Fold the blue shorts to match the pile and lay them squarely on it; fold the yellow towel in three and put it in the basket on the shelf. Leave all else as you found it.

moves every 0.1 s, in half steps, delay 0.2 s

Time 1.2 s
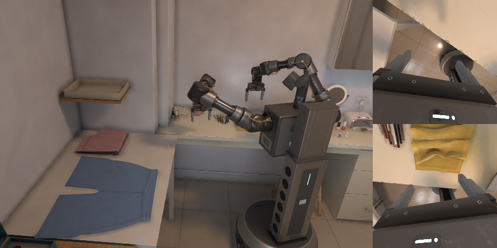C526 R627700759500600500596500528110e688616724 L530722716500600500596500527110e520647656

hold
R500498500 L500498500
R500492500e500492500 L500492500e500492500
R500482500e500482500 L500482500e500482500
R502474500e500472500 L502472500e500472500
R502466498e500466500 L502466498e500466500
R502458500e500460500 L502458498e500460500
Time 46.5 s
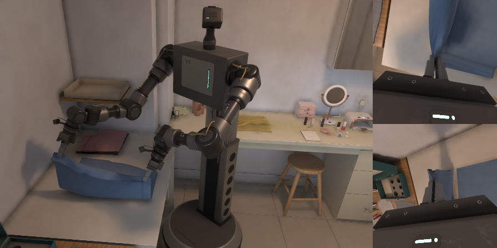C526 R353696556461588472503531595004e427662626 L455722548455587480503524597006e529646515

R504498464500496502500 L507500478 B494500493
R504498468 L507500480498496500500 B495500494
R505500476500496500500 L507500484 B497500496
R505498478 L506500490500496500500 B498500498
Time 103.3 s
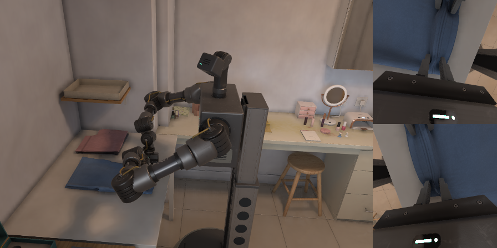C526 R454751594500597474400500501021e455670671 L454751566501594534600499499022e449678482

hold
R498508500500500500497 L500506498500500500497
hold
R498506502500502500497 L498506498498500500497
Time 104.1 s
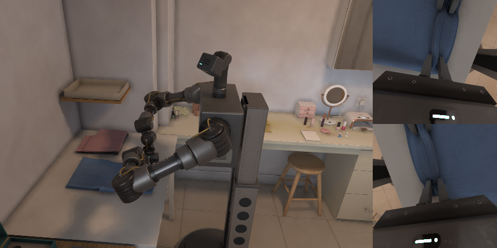C526 R454751594500597474400500501013e455670671 L454751566501594534600499499016e449678482

hold
R498506502
L498506498
hold
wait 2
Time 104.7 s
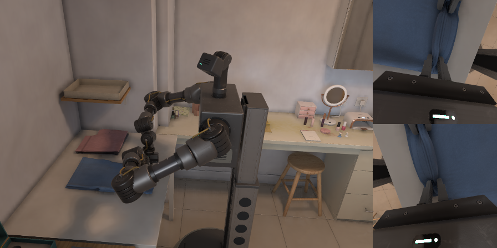C526 R454751594500597474400500501013e455670671 L454751566501594535600499499015e449678482

R498508502
hold
hold
hold
R498506502
hold
hold
R498508502
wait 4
R498506502502500500493 L500506498500500500493
R498506502502500500493 L498506498500500500493
R498508502500500502493 L498506498498500500494
R500506502500502502495 L500506498498500500494
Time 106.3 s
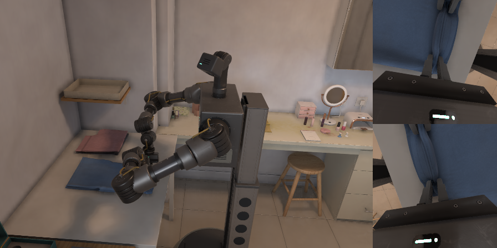C526 R454751594500597474400500500010e455670671 L454751566501594535600499499011e450679482

R504504502 L504504498498500500495
R508502502 L508502498500500500495
R514498501 L512498499500500500495
R518494501 L518494499500498502495
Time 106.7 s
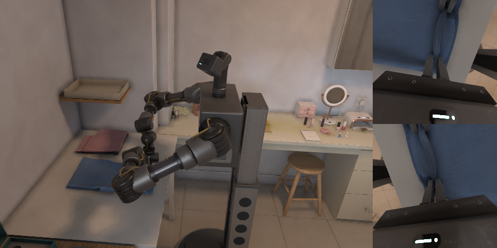C526 R454751594499597474400499501005e455670672 L454751566501594534600499499010e449678482

R522490501 L522490499
R526488501502500500490 L524488499
R528488501 L526486499
R528488499 L528488497
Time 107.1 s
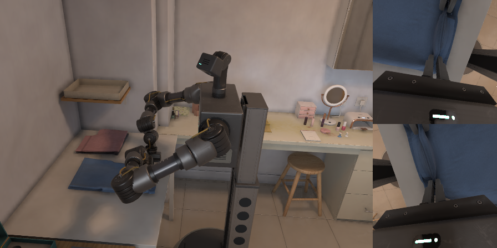C526 R458749594499597474400499501005e455670671 L458749566500594534600500500009e449678482

R530488499 L530488497
R530488501 L530488499e489482511
R530490501 L530490499e487476515
R528492501 L528490499e487478513
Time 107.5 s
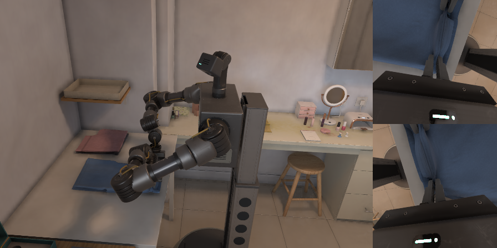C526 R464746594499597475400499501005e454669670 L464746566500594534600500500009e448677484

R526492499e494494494 L526492499
R522494499e490484494 L524494499
R518496499e488478491 L520496499
R516498501e492484494 L516498499
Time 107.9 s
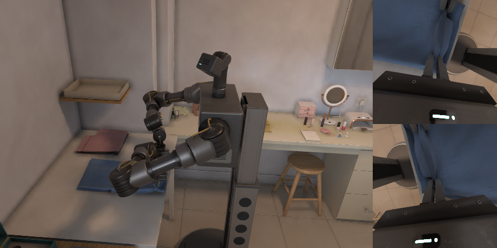C526 R469745594499597475400499501005e453668669 L469745566500594534600500500009e446674486

Re496492498
R504500500
hold
hold
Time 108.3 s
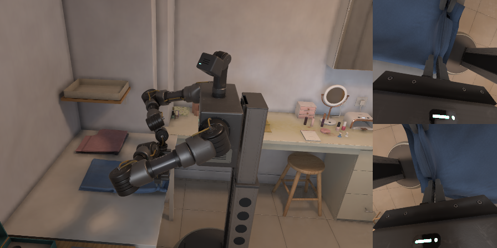C526 R471744594499597475400499501005e452666668 L471744566500594534600500500009e446674487

hold
R502500502500500500540
R500500502500500500540 L500504500
R500502502500500500540 L500508500
R500504502500500500540 L500510500
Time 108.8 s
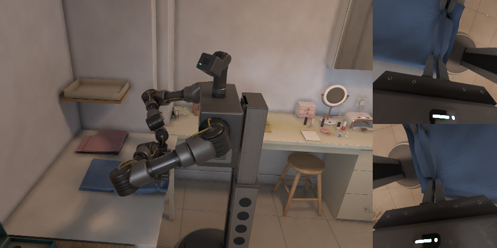C526 R471744594499597475400499501020e452666668 L471745566500594534600500500009e446675487

R500506502500500500528 L500510498
R500508502 L500510498
R500510500 L500512500
R500510500 L500512500
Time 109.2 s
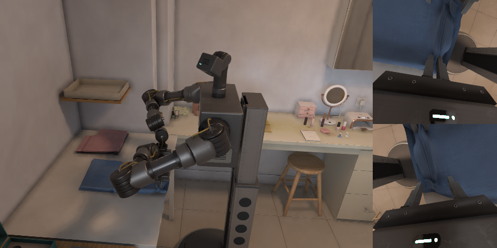C526 R471746595499597475400499501062e453667669 L471747566500594534600500499009e447676486

R500510500 L500512500
R500512502 L500510500
R500514502 L500508500
R502512502 L500506500
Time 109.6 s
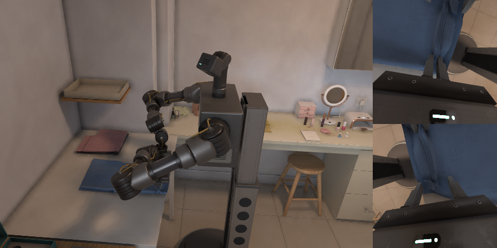C526 R471748595499597475400499501062e454669669 L471749566500594534600500500009e448678486

R502508500
hold
hold
hold
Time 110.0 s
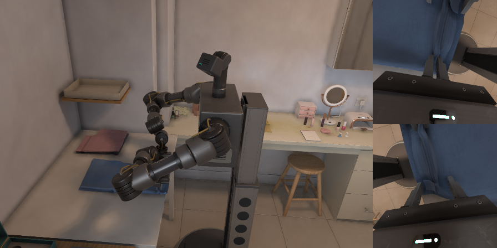C526 R471750595499597475400499501062e454670670 L471750566500594534600500499009e449679485

R498502498500500502500
R498506496500500506500
R500508496500500508500
R500508496500500508500
hold
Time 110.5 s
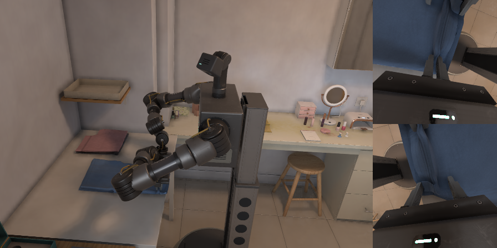C526 R471751595496597475400496501062e455671669 L471750566500594534600500500009e449679485

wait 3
R500504500
hold
R500504500
R500506500
hold
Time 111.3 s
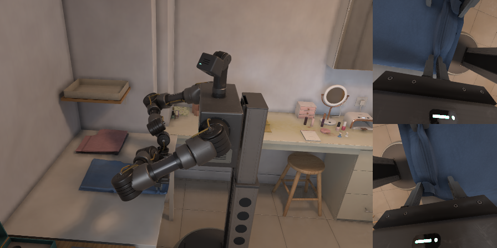C526 R471751594494597475400495501062e455672668 L471750566500594534600500500009e449679485

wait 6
R498504500500500502490
R494506500500500502490
R490506500500500504490
R488504501500502504490
R490504502500502504493
hold
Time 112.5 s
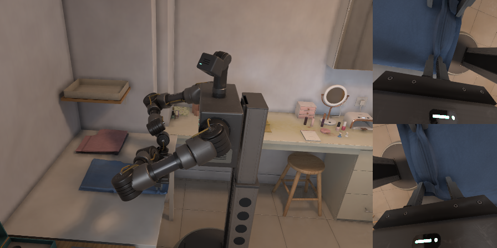C526 R470751594494597475400494501052e455672669 L471750566500594534600500500009e449679485

hold
hold
hold
hold
R494506500500500502490
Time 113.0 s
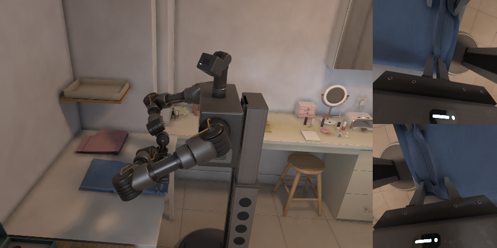C526 R469751594493596474400493502046e455672669 L471750566500594534600500500009e449679485

R492506502500498504490
R490504502500498504490
R488504501500500504495
R490506502500500504500
hold
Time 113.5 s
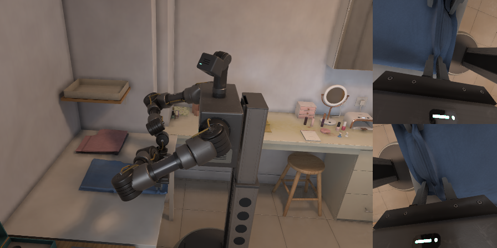C526 R468751594492596474400492501034e455672669 L471750566500594534600500500009e449679485

hold
hold
R496506500500500502500
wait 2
R498506502500500502490
R494506502502500504490
R490506502502500508490
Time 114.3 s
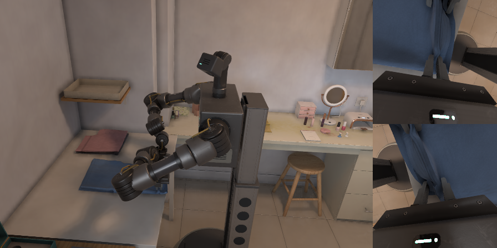C526 R467751594491596474400491501032e455672670 L471750566500594534600500500009e449679485

R490504502502500510494
R490506502502500508500
R492506502500500506500
hold
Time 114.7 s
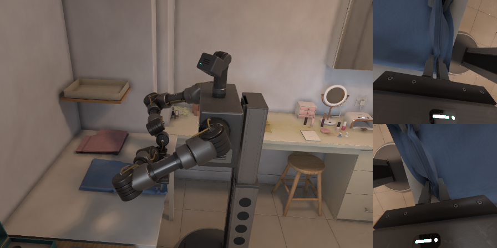C526 R466751594487596474401486501017e455672669 L471750566500594534600500500009e449679485

hold
hold
hold
hold
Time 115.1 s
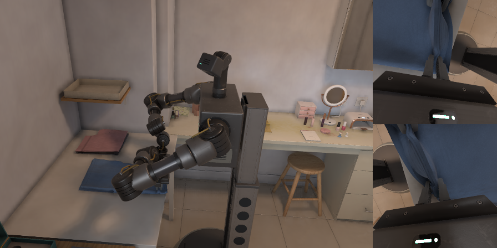C526 R465751594485595474401485501017e455672669 L471750566500594534600500500009e449679485

R496506502502500502491
R496506502502500502491
R494506502500500502492
R496504502500500500495
R496506502500502500495
R494506502502500500495
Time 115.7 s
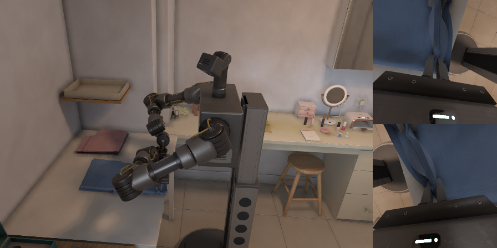C526 R465751595485595474401484501009e455672670 L471750566500594534600500500009e449679485

hold
hold
hold
hold
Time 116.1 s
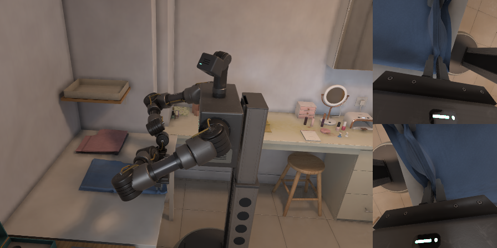C526 R465751595485596475401485501007e455672669 L471750566500594534600500500009e449679485

hold
R494500500 L494494500
R490494502500500500500 L488488499
R486486501500500498500 L482482499498498500500
R484480501500498498500 L480478499
R480474499500498498500 L474470499500496500500
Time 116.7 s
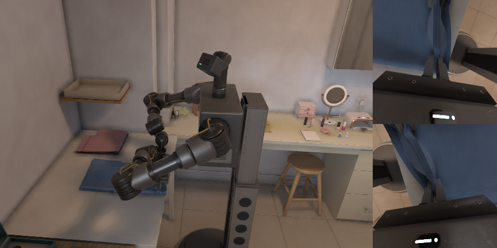C526 R463750595486596475401485500007e455671670 L469748566500594534600500500009e448677485

R476470499500498496500 L470466499
R472466499500498496500 L464464498500496500500
R468466498498496496500 L462464498
R466464500 L458460500500498502500
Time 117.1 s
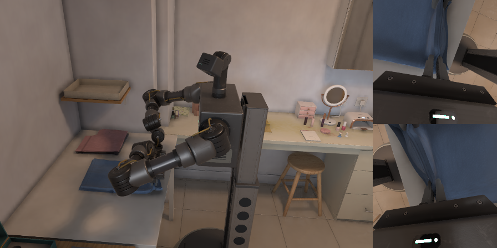C526 R458744594488596474401488499007e453665670 L463741566499594534600500502009e445671484

R460460500500500498500 L454456500500500504500
R456458500500500498500 L452456500500500504500
R452458498 L448456497500500504500
R450460498500500498500 L444458497e490448492
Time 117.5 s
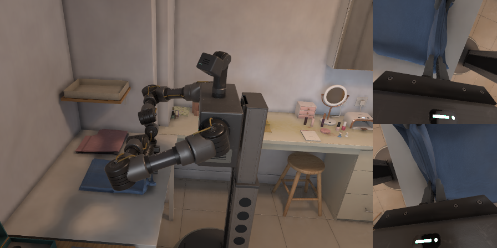C526 R450736594490596474401490498007e452658671 L454733565497594534600502503009e443663483

R450462500 L444458499500500502500e488432491
R448462499 L444458499500500504500e490436494
R450464500500500498500 L448462497
R452466498 L448464499500500504500
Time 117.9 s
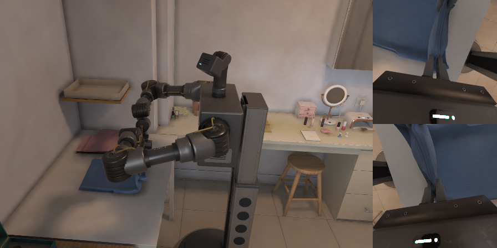C526 R440728594491596474400491498007e450651671 L443724565496594534600503503009e441651482

R454470498 L450468498
R458476498e495474490 L454472498500500504500
R462478500 L458476498
R466480498500500500500 L462478500
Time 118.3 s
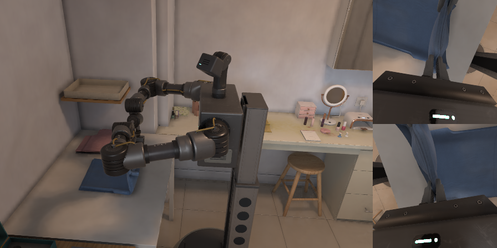C526 R431722594493596474400492498007e449646670 L433718565494594534600505503009e441645481

R472484499 L470484501500500502500
R474486499 L474484501
R480488501500500498500 L480488499500500502500
L488492499
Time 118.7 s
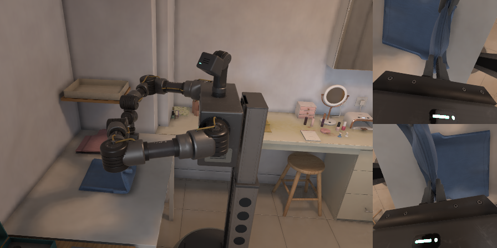C526 R424718593493596474400492498007e448642668 L426714565493594534600507503009e441642482

R496498500
hold
R500500500
hold
hold
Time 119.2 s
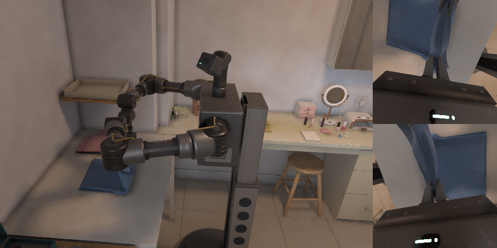C526 R423718594494596474400493498007e448642667 L424713565492594534600507503009e441642482

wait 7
R496504500 L494504500
R490508500 L488510499
R486514499 L482516499
R482516499500500502500 L478518499
R478516499 L476520499500500502500
R476518499 L474522499
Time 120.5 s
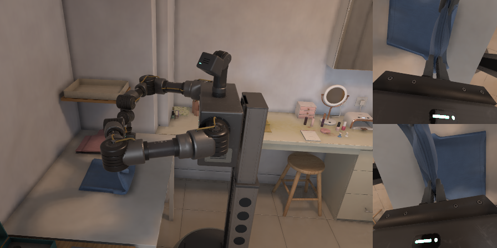C526 R421720593494596474400493498007e448643666 L422715565493594534600507503009e441643483

R474520501 L470524499
R472522501 L466526498500500502500
R468524498500500502500 L462528498
R468526498 L462530498
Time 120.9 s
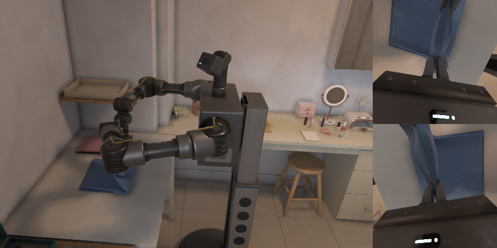C526 R415724593493596474400492498007e447646664 L416720564492594534600508503009e440646484

R466528500 L460532498500500502500
R462528500500500502500 L456534498
R460530498 L454536498500498504500
R460530498500500502500 L454536500
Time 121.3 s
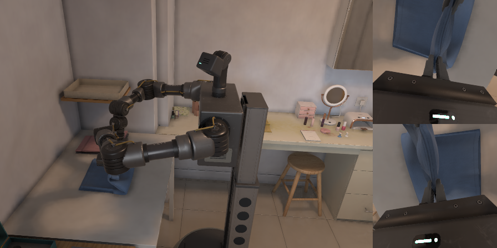C526 R409729593492596474400491498007e446649660 L408726564491594534600508503009e440650487

R460528500500500502500 L454534498
R458526500500500504500 L450532498500500502500
R456526500 L452532498
R456526500 L452530500500500502500
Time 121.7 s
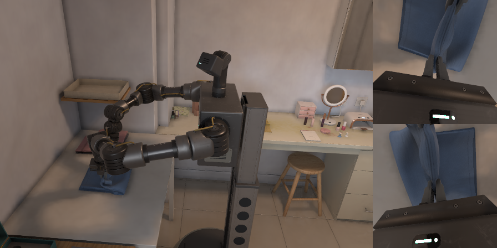C526 R400735593491596474400490498007e445652654 L398734564490594534599510503009e440653493

R456522500 L452528498
R458520498502500502500 L452526498500500504500
R462516498 L454520498
R464514498500500502500 L458518498
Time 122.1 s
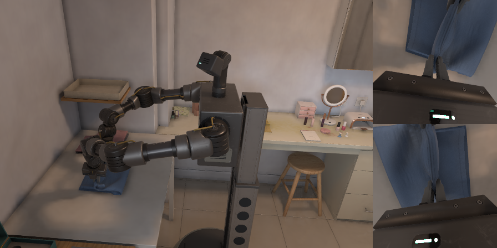C526 R391741593490596473401490498007e444654644 L388740564489593534599510503009e439656502

R466510500 L460516498
R468512500500500502500 L464514500
R472510501 L468512498e505510564
R474506499 L472510497e509510563
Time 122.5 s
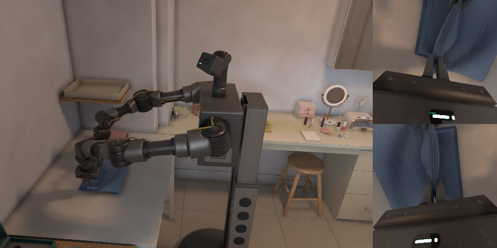C526 R384744592490596473401489498007e444656633 L380743563489593534599511503009e440658514

R478504499e504508454 L474508497e513512567
R480500499500500502500e506506462 L476502499e515516561
Re505506478 L486500501e512514539
Le505504514
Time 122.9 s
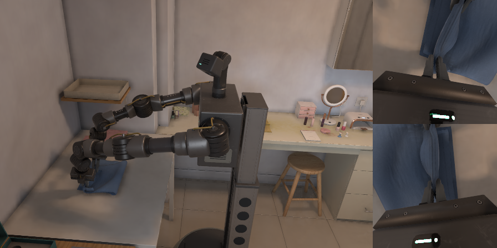C526 R379745592489596474401488498007e445658623 L374745563489593534599511503009e442661527

L498500498498500502500
hold
hold
hold
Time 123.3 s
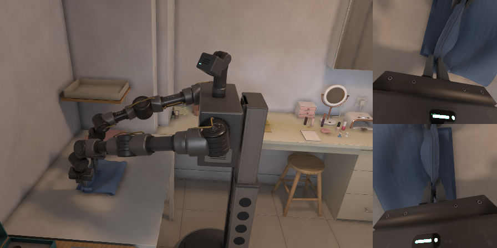C526 R378745592489596474401488498007e446659621 L373745563488593534599512503009e443661528

R498494500500500502540 L500496500500500500540
R498488500500500502540 L500490500500500500540e493488484
R500484502500500500540 L500486500500500500540
R502486500500500500540 L502486502500500502540
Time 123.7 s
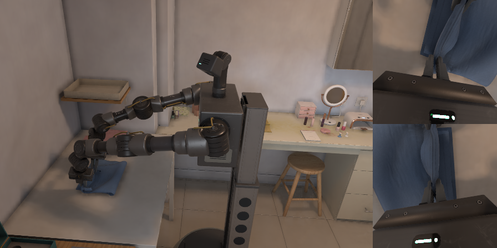C526 R378745592488596474401487498018e445658623 L373745563488593534599512503009e442660527

R500490498500500500540 L504490504500500500540
R502494500502500500540 L504492504498500500540
R502496498504502500540 L506496506496502502540
R500498500506506502527 L506498504494504504540
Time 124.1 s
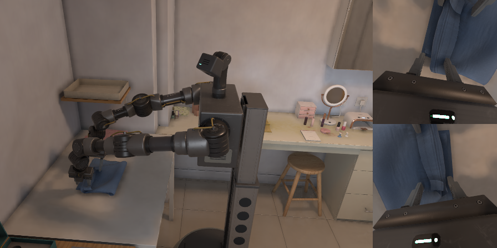C526 R378742592488596474401487498076e445656624 L373742564488593534599512503063e441658525

R500500498506506502500 L508498504494504502500
R500500500506506502500 L508500504492504502500
R500498500506506502500 L510500508492504502500
R502500500506506502500 L510500508492504504500
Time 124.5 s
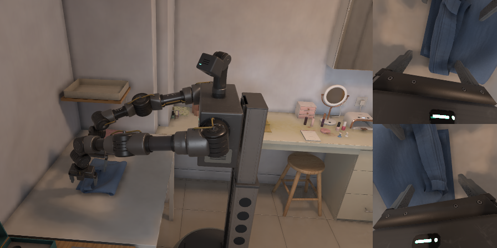C526 R378742592486597478401486501110e445655625 L375742564487595530599514500110e441657525

R502500500506506502500 L510500508
R502500500504504502500 L510500504496502502500
R500500498 L506500502
L502498500498502500500
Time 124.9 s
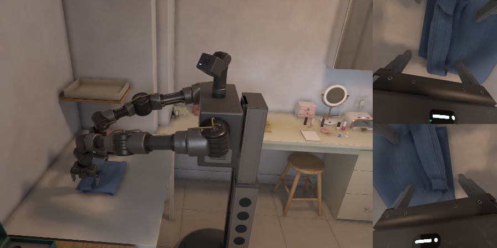C526 R378742592484597483401484504110e444655626 L377742566486596526599516497110e441656524

hold
L500500500
hold
hold
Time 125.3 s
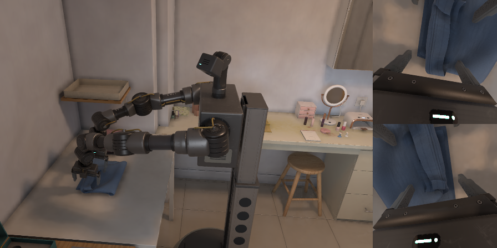C526 R378742592483597483401484505110e444655626 L377742566486596525599516496110e441655524

R500504500 L500504500
R500508500 L500508500
R500510500 L500510500
R500510500 L500510500
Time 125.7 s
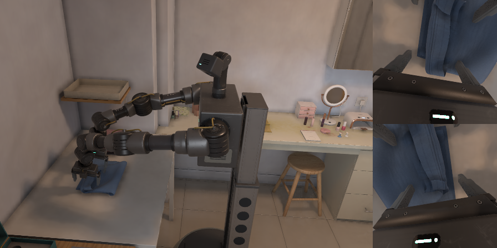C526 R378743592483597483401484505110e445656625 L377743566486596525599516496110e441656525

R500512500 L500510502
R500512500 L500512502
R498512500 L498510500
R498510500 L498510500
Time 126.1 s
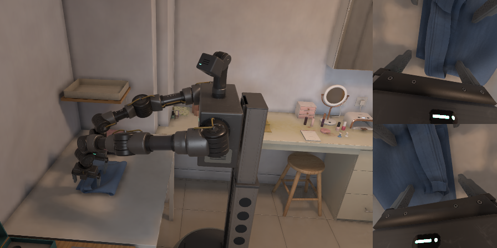C526 R378745592483597483401484505110e445657623 L377745566486596525599516496110e442658527

R498508500 L498508500
R500506502 L500506500
hold
L500502500
